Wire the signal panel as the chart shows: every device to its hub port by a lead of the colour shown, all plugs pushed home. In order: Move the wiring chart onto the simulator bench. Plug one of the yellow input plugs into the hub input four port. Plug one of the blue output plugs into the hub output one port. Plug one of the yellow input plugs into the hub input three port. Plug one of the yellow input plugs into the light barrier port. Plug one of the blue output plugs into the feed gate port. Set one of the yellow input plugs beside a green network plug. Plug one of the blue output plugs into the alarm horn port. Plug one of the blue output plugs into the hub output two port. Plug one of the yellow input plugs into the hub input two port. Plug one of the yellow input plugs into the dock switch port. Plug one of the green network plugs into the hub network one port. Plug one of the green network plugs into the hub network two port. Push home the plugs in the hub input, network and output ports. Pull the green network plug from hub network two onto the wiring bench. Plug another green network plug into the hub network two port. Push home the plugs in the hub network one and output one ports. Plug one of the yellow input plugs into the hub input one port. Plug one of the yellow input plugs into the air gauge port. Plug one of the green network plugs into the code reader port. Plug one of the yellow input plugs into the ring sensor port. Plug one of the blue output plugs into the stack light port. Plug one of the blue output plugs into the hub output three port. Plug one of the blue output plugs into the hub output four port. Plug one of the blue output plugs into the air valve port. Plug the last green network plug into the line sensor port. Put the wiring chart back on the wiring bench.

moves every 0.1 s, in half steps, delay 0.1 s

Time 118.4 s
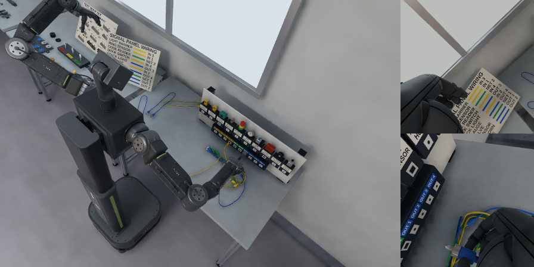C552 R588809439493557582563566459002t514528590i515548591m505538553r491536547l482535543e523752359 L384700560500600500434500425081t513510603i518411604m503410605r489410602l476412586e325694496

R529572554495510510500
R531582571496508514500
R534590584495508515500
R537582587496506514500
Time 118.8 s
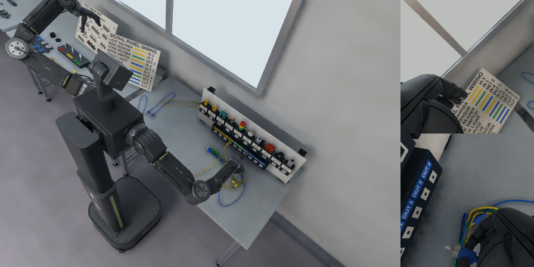C552 R593821446494559581556569454002t514528590i515548591m505538553r491536547l482535543e527762369 L383700560500600500433500425081t513510603i518411604m503410605r489410602l476412586e326694496

R537564582
R538546570
R539532559
R535522546
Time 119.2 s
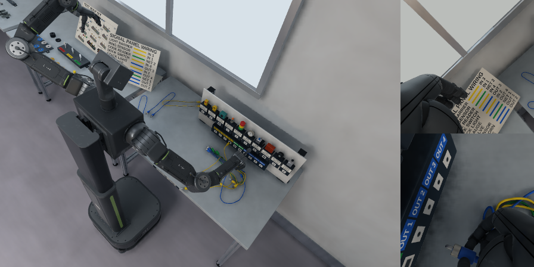C552 R599831458492559580552571452002t514528590i515548591m505538553r491536547l482535543e530774387 L384700560500600500433500425081t513510603i518411604m503410605r489410602l476412586e326694496

R529514536
R520508523
hold
Rt502511495i502490495
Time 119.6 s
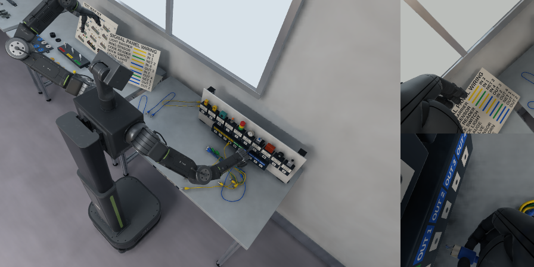C552 R603834463492559580552571452002t514528590i515548591m505538553r491536547l482535543e531776398 L383700560500600500433500425081t513510603i518411604m503410605r489410602l476412586e325694496

Rt501507497i501494497
Rt501506498i501495498
hold
hold
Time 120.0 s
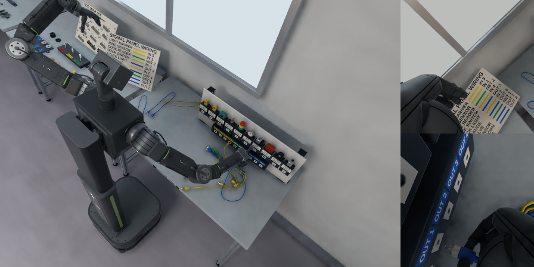C552 R604834464493559580552571452003t514527591i515549592m505538553r491536547l482535543e532776399 L383700560500600500433500425081t513510603i518411604m503410605r489410602l476412586e325694496

hold
hold
hold
hold
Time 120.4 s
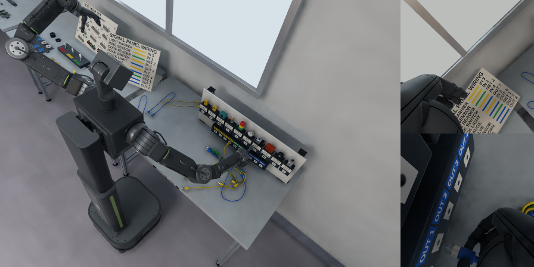C552 R604834464493559580552571452003t514527591i516549592m505538553r491536547l482535543e532776399 L383700560500600500433500425081t513510603i518411604m503410605r489410602l476412586e325694496

hold
hold
hold
hold
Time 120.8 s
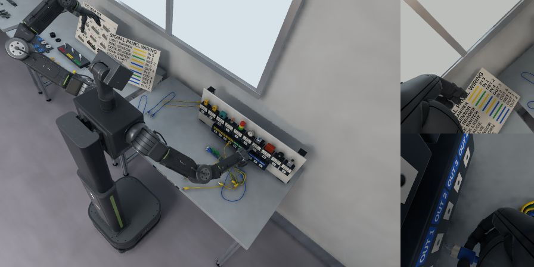C552 R604834464493559580552571452003t514527591i516549592m505538553r491536547l482535543e532776399 L383700560500600500433500425081t513510603i518411604m503410605r489410602l476412586e325694496

hold
hold
R501498502498500501500
R505498506
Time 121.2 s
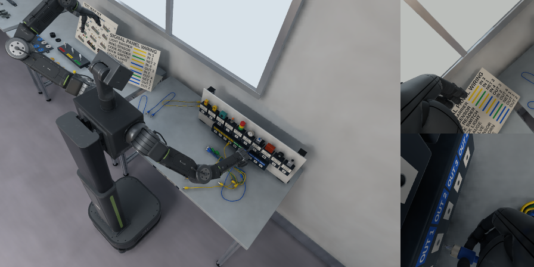C552 R604834464493560580552571452003t514527591i516549592m505538553r491536547l482535543e532776399 L383700560500600500433500425081t513510603i518411604m503410605r489410602l476412586e325694496

R508498509
R509498511498500501500
R509498511
R509498508
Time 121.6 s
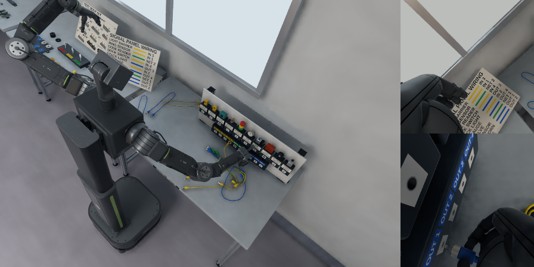C552 R605834465492560580551571452003t514527591i516549592m505538553r491536547l482535543e532776402 L383700560500600500433500425081t513510603i518411604m503410605r489410602l476412586e325694496

R505498506
hold
hold
Rt501507497i501493497
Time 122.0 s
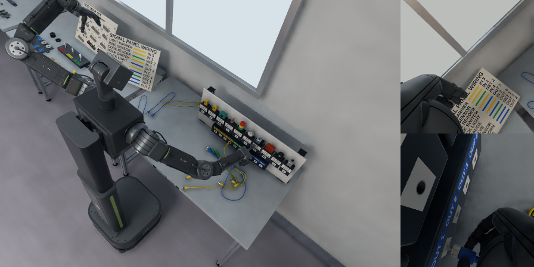C552 R606834466492560579551571451003t514527591i515549592m505538553r491536547l482535543e533775405 L383700560500600500433500425081t513510603i518411604m503410605r489410602l476412586e325694496

Rt501508496i501492496
Rt501509496
Rt502510495i502491495
Rt502511495i502490494
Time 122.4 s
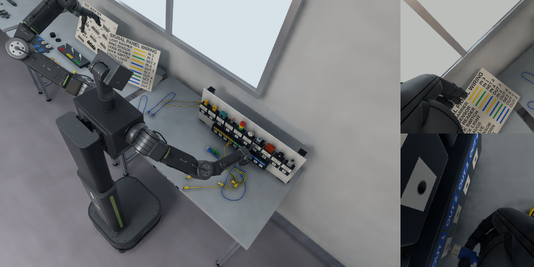C552 R606834466492560579551571451003t514528590i515549592m505538553r491536547l482535543e533775405 L383700560500600500433500425081t513510603i518411604m503410605r489410602l476412586e326694496

Ri502489494
hold
hold
hold
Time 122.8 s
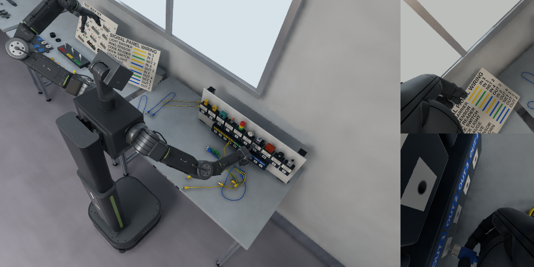C552 R606834466492560579551571451002t514528590i515549592m505538553r491536547l482535543e533775405 L383700560500600500433500425081t513510603i518411604m503410605r489410602l476412586e326694496

hold
hold
hold
R502492499
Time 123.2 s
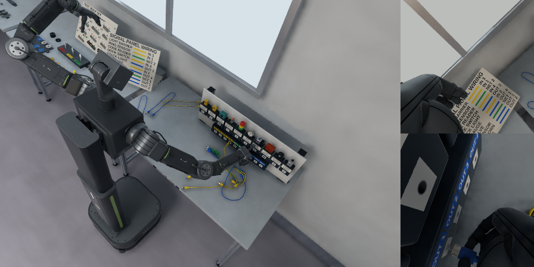C552 R606834466492560579551571451002t514528590i515549592m505538553r491536547l482535543e533775405 L383700560500600500433500425081t513510603i518411604m503410605r489410602l476412586e326694496

R502488499t503515493i503486492
R503488500t503516492i503485491
R504490505
R504492507
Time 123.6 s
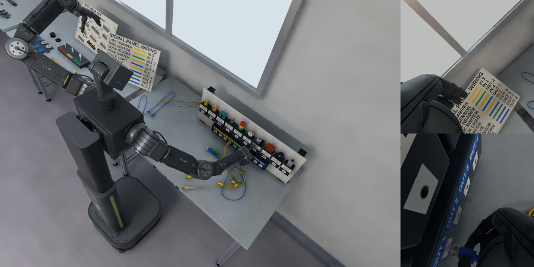C552 R606833466492560579551571451002t514529590i515549592m505538553r491536547l482535543e533775405 L384700560500600500433500425081t513510603i518411604m503410605r489410602l476412586e326694496

R504492510
R505494512
R506494513
R509494516
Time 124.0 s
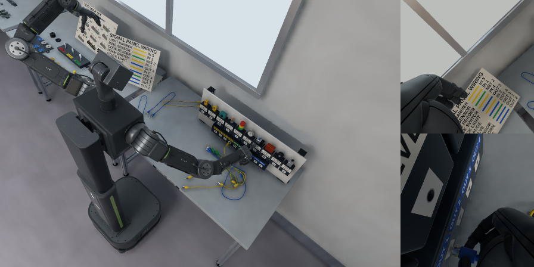C552 R607833466492561579551571451001t514529590i515549592m505538553r491536547l482535543e534775406 L384700560500600500433500425081t513510603i518411604m503410605r489410602l476412586e326694496

R509494516
R509494516
hold
hold
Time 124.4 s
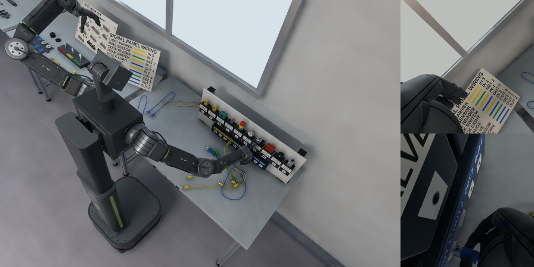C552 R608833467492560579550571451001t512530590i515550593m505538553r491536547l482535543e534774408 L383700560500600500433500425081t513510603i518411604m503410605r489410602l476412586e326694496

hold
hold
hold
hold
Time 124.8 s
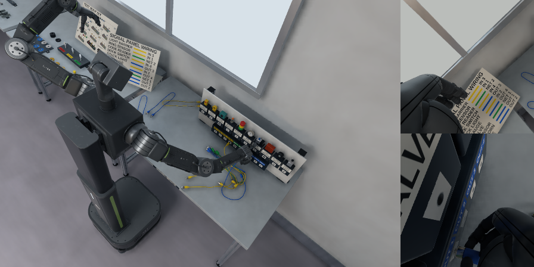C552 R608833467492561579550571451001t512530590i515550593m505538553r491536547l482535543e534774409 L383700560500600500433500425081t513510603i518411604m503410605r489410602l476412586e326694496

hold
hold
hold
hold
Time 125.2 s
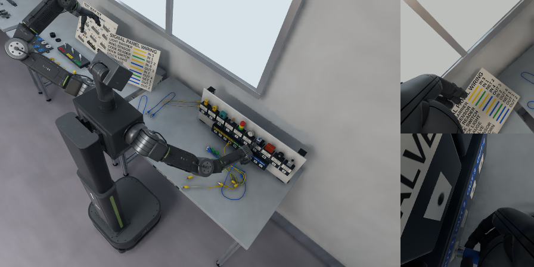C552 R608833467492561579551571451001t512530590i515550593m505538553r491536547l482535543e534774409 L383700560500600500433500425081t513510603i518411604m503410605r489410602l476412586e326694496

R501496507
R500498503
R496498498
R495498497
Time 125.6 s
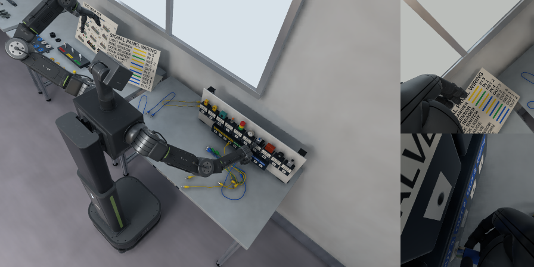C552 R608833467492560579551571451001t512530590i515550593m505538553r491536547l482535543e534774408 L383700560500600500434500425081t513510603i518411604m503410605r489410602l476412586e326694496

R495498497t504510495i502488492m500500502r500500501l500500501
Rt502501499i500498497m500499506r500499503l501499504
Rt502495501i499504499r500498507l501497505
Rt501494501i498505499m500500505r500499504l500498506
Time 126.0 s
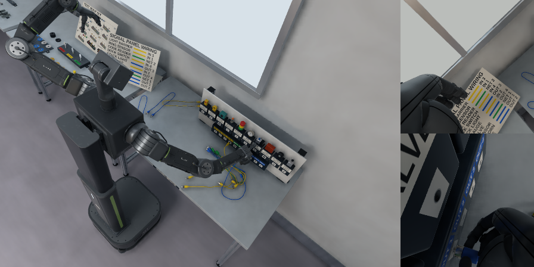C552 R607833467492560579551571451002t513529590i516551592m505537557r491535549l482534545e534774407 L384700560500600500434500425081t513510603i518411604m503410605r489410602l476412586e326694496

Rt501494501i499505500m500500505
Rt500497500i499503500r500500502l500500503
Ri500501500m500500502
Rt500501500i500499500
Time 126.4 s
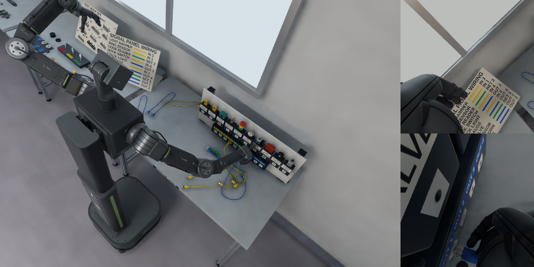C552 R607833467492560579551571451011t514523591i514556592m505536562r491534553l482532550e534774407 L383700560500600500434500425081t513510603i518411604m503410605r489410602l476412586e325694496

Rr500500501
Rl500501500
hold
Rr500499501
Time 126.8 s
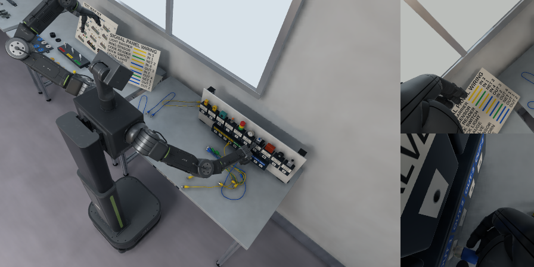C552 R607833467492560579551571451009t514524591i514556592m505537562r491534555l482533551e534774407 L383700560500600500433500425081t513510603i518411604m503410605r489410602l476412586e325694496

hold
hold
hold
hold
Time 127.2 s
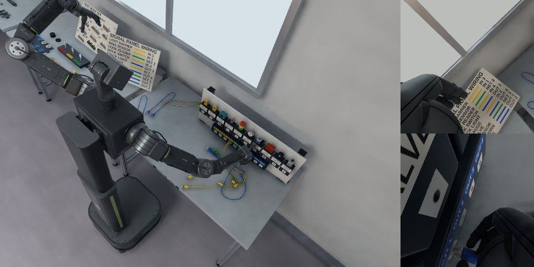C552 R607833467492560579551571451009t514524591i514555592m505537562r491533556l482533551e534774407 L383700560500600500433500425081t513510603i518411604m503410605r489410602l476412586e325694496

hold
hold
hold
hold
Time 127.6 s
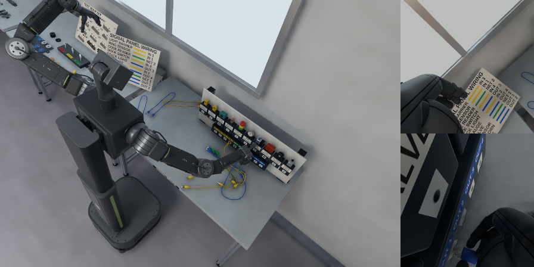C552 R607833467492560579551571451009t514524591i514555592m505537562r491533556l482533551e534774407 L383700560500600500433500425081t513510603i518411604m503410605r489410602l476412586e325694496

hold
hold
hold
R496504498505502496500
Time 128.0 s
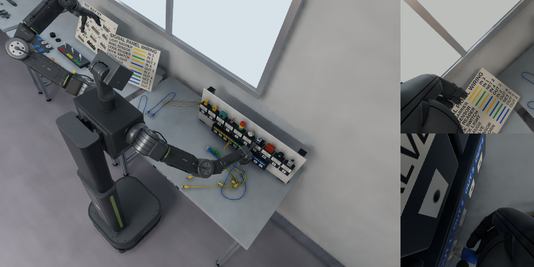C552 R607833467492560579551571451009t514524591i514555592m505537562r491533556l482533551e534774407 L383700560500600500433500425081t513510603i518411604m503410605r489410602l476412586e325694496

R493506498509504492500t500502500i500497500
R493506498509504492500t500504500i501495500
Ri501495500
R496502498t500503500i501495500
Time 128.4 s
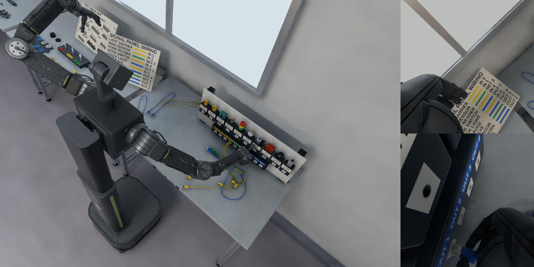C552 R607833467495558581552571453005t514526591i515552592m505537562r491533556l482533551e533776404 L383700560500600500433500425081t513510603i518411604m503410605r489410602l476412586e325694496

Ri500500499
Rt500499499i500497499
Rt501504497i501493497m500500498r500501498l500500498
Rt501508495i502489495m500500497r500500497l501500498
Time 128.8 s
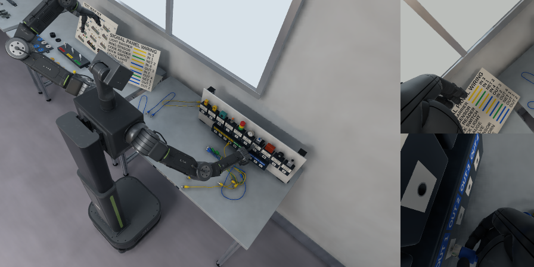C552 R607834467496557582553571453004t515527591i515551592m505537562r491533555l482533550e532776404 L384700560500600500433500425081t513510603i518411604m503410605r489410602l476412586e325694496

Rt501509495i502489494l501500498
Rt500508497i501491496m500500497r500500498l501500498
Rt500504499i501494498r500500498
Ri501495498m500500497r500500498l500500498
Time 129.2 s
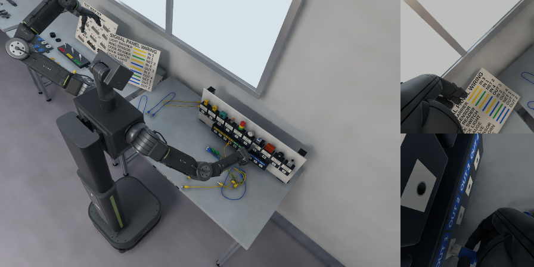C552 R607834467496557582553571453002t515528590i515549591m505537558r492534552l482533548e532776404 L384700560500600500433500425081t513510603i518411604m503410605r489410602l476412586e325694496

Rt500506498i501493497r500500498l500500498
Rt500507497i501492496m500500497r500500498
Rt501508496i502491495r500500498l500501498
Rt501509496i502490495m500500498r500501498
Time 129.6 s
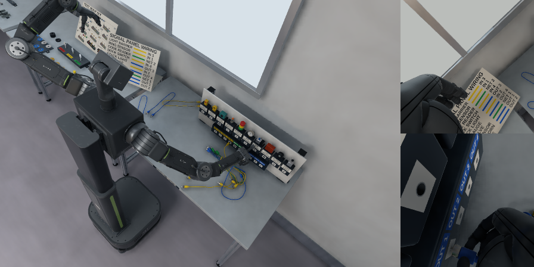C552 R607834467496557582553571453002t515528590i515549592m505537555r492533550l482533546e532776404 L384700560500600500433500425081t513510603i518411604m503410605r489410602l476412586e325694496

Rt501510495i502489494m500501498l500501498
Rt500507497i501492496r500501499
Rt500508497i501491496r500501499
Rt500509496i502490495l500501499
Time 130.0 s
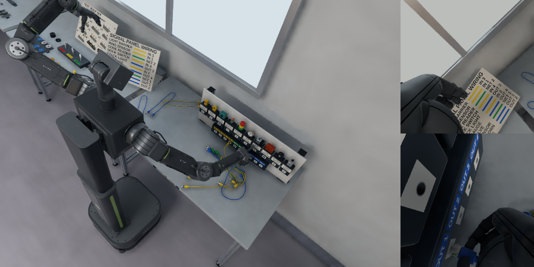C552 R607834467496557582553571453002t515528590i515549592m505538553r492534548l482535544e532776404 L384700560500600500433500425081t513510603i518411604m503410605r489410602l476412586e325694496

Rt501510495i502489494r500501499
hold
Rr500501499
hold
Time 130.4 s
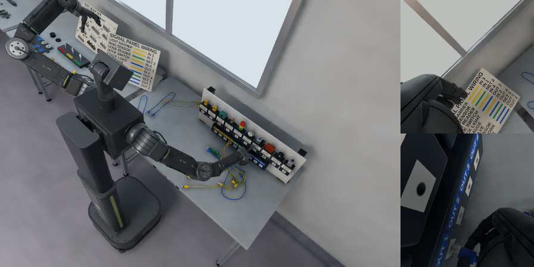C552 R607834467496557582553571453002t515528590i515549592m505538553r492535547l481535543e532776404 L384700560500600500433500425081t513510603i518411604m503410605r489410602l476412586e325694496

hold
hold
R501496502497496500500t501512494i503488493
R503496503495494504500t501514493i503485491
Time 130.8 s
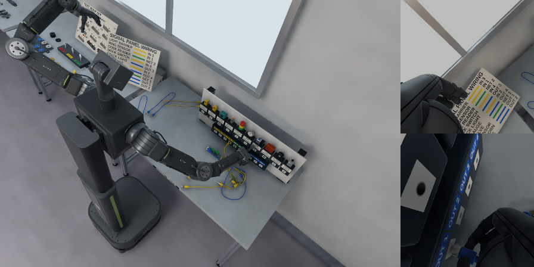C552 R607834467496557582553571453002t515528590i515549592m505538553r492536547l481536543e532776404 L384700560500600500433500425081t513510603i518411604m503410605r489410602l476412586e325694496

R504494507t501513494i503487493
R505494509497496503500t501514493i503486491
R505496509t502515493i503485491
R506496510
